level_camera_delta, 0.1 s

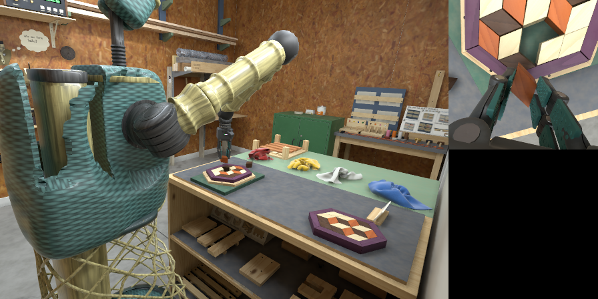R 15 390 1297, 1 100 0, -98 1 -19, 34. Base. Camera 508, 1 27 96, 100 -4 0

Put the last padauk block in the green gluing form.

R513506458499488500494 B500500500
